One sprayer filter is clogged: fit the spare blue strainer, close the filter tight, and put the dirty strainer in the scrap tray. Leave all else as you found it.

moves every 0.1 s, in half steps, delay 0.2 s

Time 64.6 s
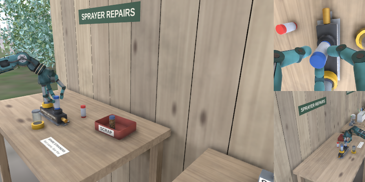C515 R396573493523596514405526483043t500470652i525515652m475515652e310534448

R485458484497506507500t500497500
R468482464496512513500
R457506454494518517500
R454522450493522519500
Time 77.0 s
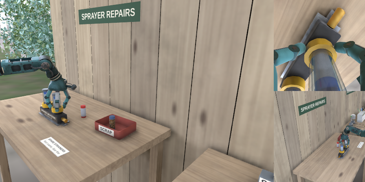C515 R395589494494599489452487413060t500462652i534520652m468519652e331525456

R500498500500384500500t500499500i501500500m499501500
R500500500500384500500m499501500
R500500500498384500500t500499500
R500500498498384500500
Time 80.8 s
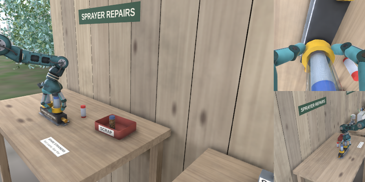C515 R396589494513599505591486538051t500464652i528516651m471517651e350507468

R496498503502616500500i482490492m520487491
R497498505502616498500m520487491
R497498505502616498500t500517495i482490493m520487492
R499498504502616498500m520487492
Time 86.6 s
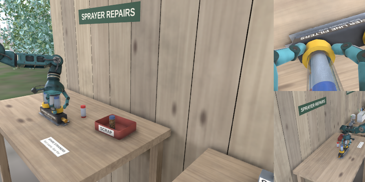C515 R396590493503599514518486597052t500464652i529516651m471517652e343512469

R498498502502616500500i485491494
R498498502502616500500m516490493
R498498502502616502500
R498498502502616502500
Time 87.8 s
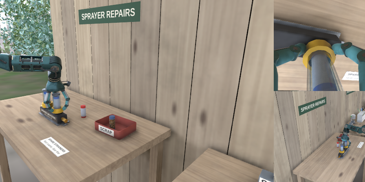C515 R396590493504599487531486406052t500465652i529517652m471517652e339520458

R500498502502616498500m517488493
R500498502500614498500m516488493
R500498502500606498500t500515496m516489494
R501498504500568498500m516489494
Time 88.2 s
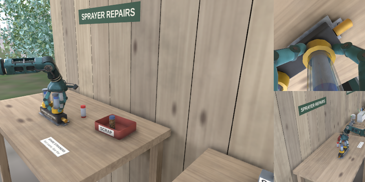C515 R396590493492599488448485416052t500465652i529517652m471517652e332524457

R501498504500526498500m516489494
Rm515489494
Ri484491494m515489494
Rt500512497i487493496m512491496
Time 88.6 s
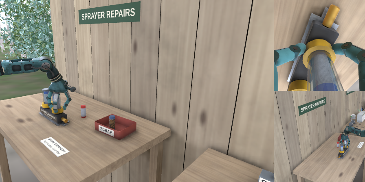C515 R396590493489599492425486436052t500465652i529517652m471517652e330525457

Rt500504499i495497499m505497499
Rt500499500i501500500m499500500
Rt500499500
R501500504498494498500t500498500i501501500m498501500
R498500500498456498500t500498500i501500500m498501500
R498500500500414500500t500496500i501501500m497502500
R500500500500392500500t500498500i501500499
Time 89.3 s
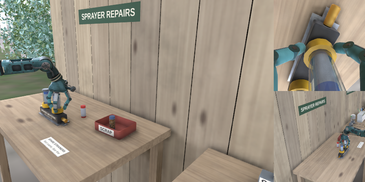C515 R395590494490599490429486431058t500462652i533519652m469518652e330525457

R502500500500384500500
R500500500500384500500
R500498500500384500500
R500500498500384500500i501501501m499501500
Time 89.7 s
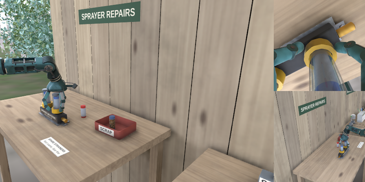C515 R395590494500599486501486401062t500460652i534520652m466519652e337521458

R500500498500384500500t500499500
R500500498500384500500
R500498500500384500500
R500498500498384500500
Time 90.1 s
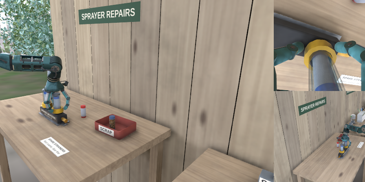C515 R395590494512599491577485438064t500459652i535520652m466520652e345514462

R500500500498384500500
R500500500500384502500
R500498500500384502500
R500498500500384500500
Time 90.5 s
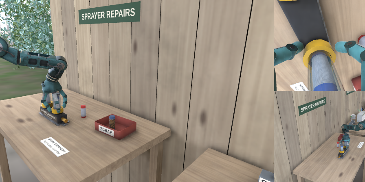C515 R396590493514599503597485520064t500459652i535520653m465520652e350507467

R500500500498384498500
R500500500498384498500
R500500500500384500500
R500500500500386500500
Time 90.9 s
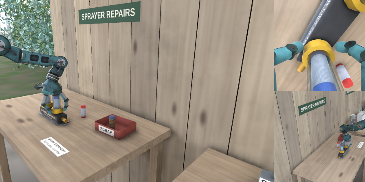C515 R396590494507599513547486587064t500459652i535520653m465520652e345510470

R500500500498386500500
R500500500498384498500m499500500
R500500500500386498500
R500500500500424500500
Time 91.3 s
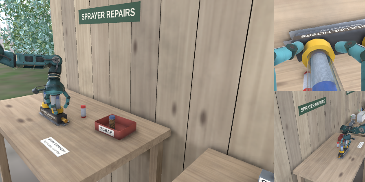C515 R396590494495599513463486592064t500459652i535520653m465520652e337518466

R500500500500470500500
hold
hold
R500502500500502500500t500505500i496498500m503498500
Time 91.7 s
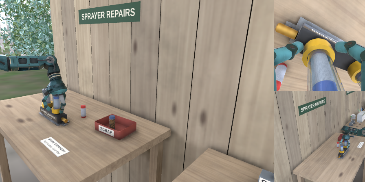C515 R396590494490599509426486566065t500459652i535520653m465520652e334521464

Rt500510500i491495500m508495500
R500500500500502500500t500504499i495497499m504498499
Rt500510497i486492495m513492496
Rt500520492i475486488m523487489
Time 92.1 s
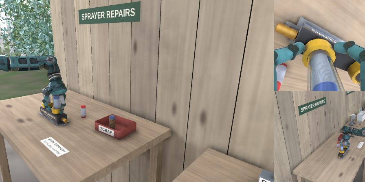C515 R396590493490599509426486566055t500463653i531518653m469518652e334521464

R500498500500508500500t500527489i469482483m530483484
R498498500500546500500m528484486
R498498500500584500500t500525490
R498498498500602500500
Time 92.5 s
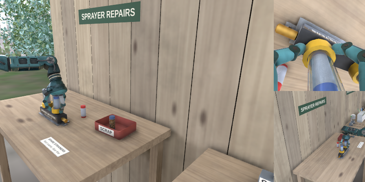C515 R396590494491599510432486572051t500465652i529517651m472516651e335520465

R496498501502604500500
R496498501502604500500
R496498501500604502500
R496498501500604502500
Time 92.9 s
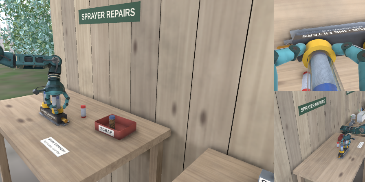C515 R396591493501599514499486599051t500465652i529517651m472516651e342513469

R496498503502606502500
R496496503502606500500
R496496503502604500500
R496498503502604500500
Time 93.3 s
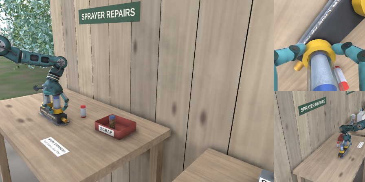C515 R396591493510599509571486569051t500465652i529517651m472516651e349506469

R497498505502604500500
R497496505502604500500
R497496505502604498500
R499496504502604498500i471482484m528483485
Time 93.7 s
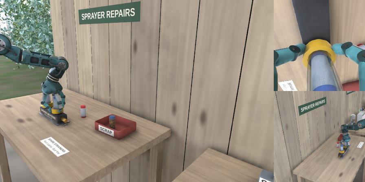C515 R396591493514599499599486499051t500465651i529517651m472516651e349509465

R499496504504606497500i471482484
R499496506504606497500i471481484
R499496506502604498500i471481484
R501496504502600498500i470481484
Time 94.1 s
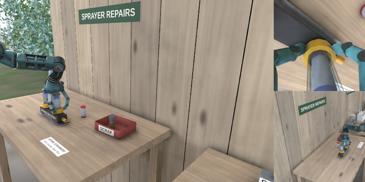C515 R396591493509599489569486429051t500465651i529517651m472516651e343516460

R501496504501594496500i470481484
R501496504499584496500i471481484
R501496504499574496500i471481484
R501496504501562496500i470481484
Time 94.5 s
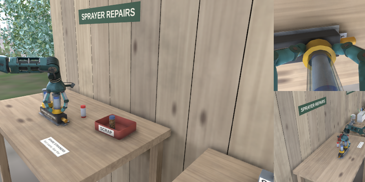C515 R396591493500599486504486401051t500465651i529517651m472516651e336522457

R501496504502552498500i470481484m527483486
R501496504500532498500i470480484
Ri470480484
R501496504499504496500i470480484
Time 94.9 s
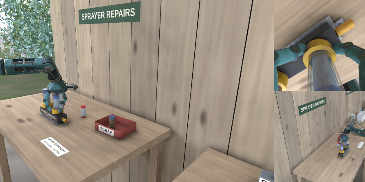C515 R395591493494599488464486408051t500465651i530517652m472516651e333524457

Ri470480484
R500496502500510498500i470480484
R502496502500550498500i470480484
R502496502500584498500t500524491i470480484
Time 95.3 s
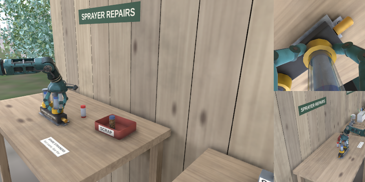C515 R395591494494599487461486409051t500465651i530517652m472516651e333524457

R502496502499564496500i470480483m528484485
Rt500521492i470480484
R498496498500510498500i468479482m529483484
Ri467478482m528484485
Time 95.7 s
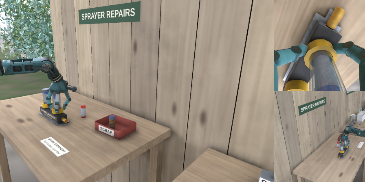C515 R396591494490599491429486431051t500468651i532518652m472516651e330525457

Ri467478482m527485486
Ri467478482m527486486
Ri467478482m527486486
R502496498i467478482m527486486
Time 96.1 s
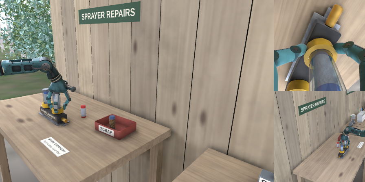C515 R395591494490599491428487432051t500467651i531518652m473516651e330525457

R503494495i467478482m527486486
Ri467478482m527486486
Ri467478482m527486486
Ri467478482m527487486
Ri467478482m528487486
Rt500511496i482488493m515493494
Rt500501500i500500501m501500500
R504494497498502500500t500499500i501500500m499500500
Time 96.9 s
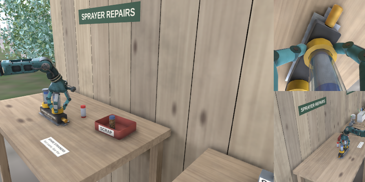C515 R395591494490599491428487432051t500466651i531518652m473516651e330525457

Rt500499500i501501500m499501500
R500498498498480500500t500499499i502501499m500500499
R498500498500440500500t500498500i502501500m499500500
R498500500500414500500t500498500i502501500m499500499
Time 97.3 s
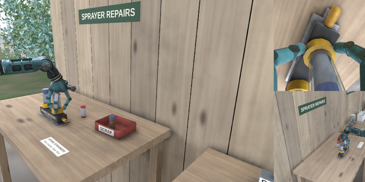C515 R396590494490599490432486428057t500463651i533519652m470518652e331525457

R498500500500406500500t500498500
R498500500500404500500t500499500
R500500500500402500500
R500500500500404500500m497502501
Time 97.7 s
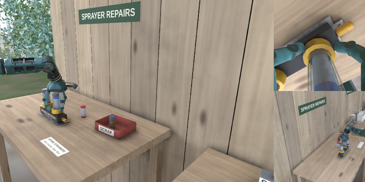C515 R396590493499599486493486401060t500461651i534520652m469518651e335523457

R500500500500404500500t500499501
R500500500500426502500m497502501
R500500500500464502500t500499501
hold
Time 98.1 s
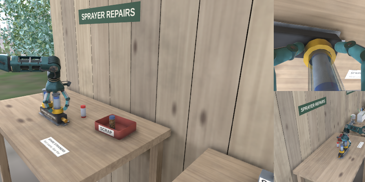C515 R396590494508599489556486418063t500460652i535520652m466519652e342517459

R500498500t500499500
hold
Rt500505500i496497500m504498500
Rt500510500i492495500m508495500
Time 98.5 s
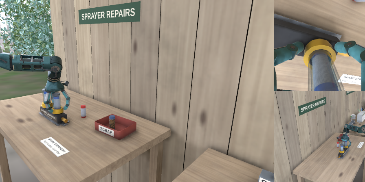C515 R396590494508599489559486421064t500459652i535520652m466520652e342517460

R500502500500502500500t500507498i492495498m508495498
Rt500514495i481489493m519489493
Rt500523491i470483485m530483485
Rt500525490i468481483m532482483
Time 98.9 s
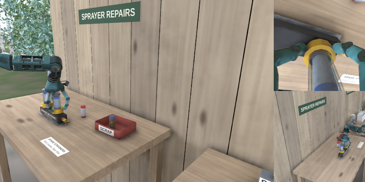C515 R396590494508599489559486420053t500465652i530517652m470517652e342517460

R500500500500524500500
R500500500500566498500
R502498500500594498500
R502498498500604500500t500522491
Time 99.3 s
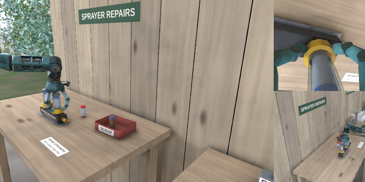C515 R396590494506599487540486410051t500468651i530517652m470517651e340519458

R506498501500584498500m529483485
R506500499500544498500
Ri465479481m527485486
R506500499500506498500
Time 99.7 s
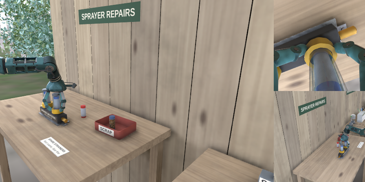C515 R395590494498599486488486402051t500467651i532519652m473515651e335523457

hold
R506500499498530498500
R508500497498574498500i465479481m527486486
R508500499500580498500i466479482m527486486
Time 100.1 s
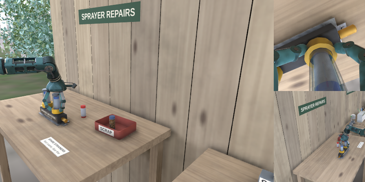C515 R395590494497599487481486403051t500467651i532519652m473515651e334523457

R504500497500546500500i465479481m529485485
Ri465479481m528486485
Ri466479481m528486485
R506500497498506498500i466479481m528486485
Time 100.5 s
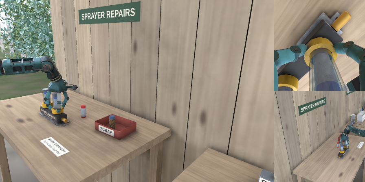C515 R395590494492599489449487415051t500467651i532518652m473516651e332524456

Ri466479481m528486485
Ri466479481m528487485
Rt500512496i481488493m515493494
Rt500501500i499500500m500500501
Rt500499500i501500500m499500500
R504500497t500499500i501501500m499500500
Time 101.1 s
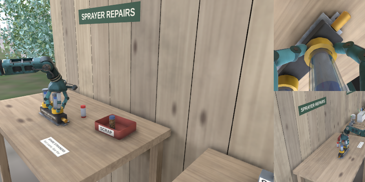C515 R395590494493599489449487415052t500466651i532519652m473516651e332525456

Rt500499500i502501500m500500499
Rt500498500i503501500m500500499
R500482498502500498500t500491500i507504500m491505500
R500450498505500495500t500483500i511506500m484509500
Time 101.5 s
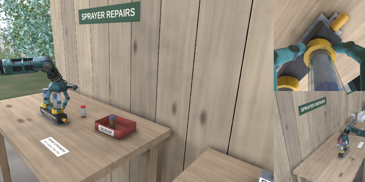C515 R396590494493599488447486416057t500464651i534519652m469518652e332525456

R498420498511500494500t500483501i513508500m482510500
R496402499513500492500m489506500
R493396497513500490500i505503500
R489400494514500486500
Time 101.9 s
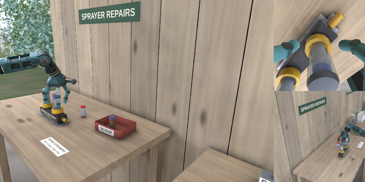C515 R396577493497600494447494416089t500447652i545526653m454527652e328527454

R480414489517500477500
R465434481516500471500
R454448474516500471500
R450460473515500476500
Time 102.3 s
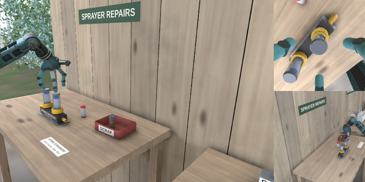C515 R393557492512599506447512416094t500444653i548528653m452528652e320531449

R461476480510500482500
R482492490
hold
hold
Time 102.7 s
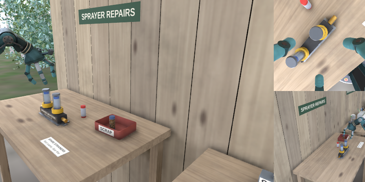C515 R384549487528595515450528418095t500444653i548528653m452528652e308535443

hold
hold
hold
R496502501
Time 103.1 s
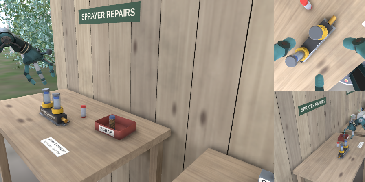C515 R385550487527595515450527418095t500444653i548528653m452528652e308535443

hold
R500502502
hold
hold
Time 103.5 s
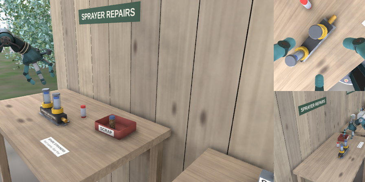C515 R384550487527595515450527418095t500444653i548528653m452528652e307535443

hold
hold
hold
hold
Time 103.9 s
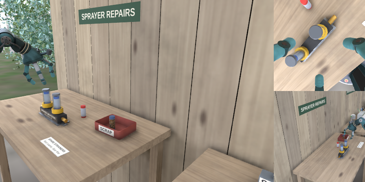C515 R384550487527595515450527418095t500444653i548528653m452528652e307535443

hold
hold
hold
hold
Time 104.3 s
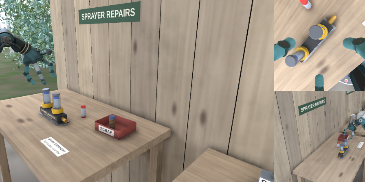C515 R384550487527595515450527418095t500444653i548528653m452528652e307535443

hold
hold
hold
hold
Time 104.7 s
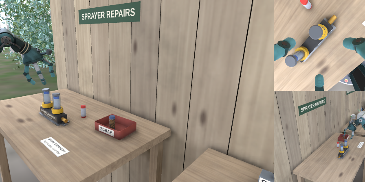C515 R384550487527595515450527418095t500444653i548528653m452528652e307535443

done
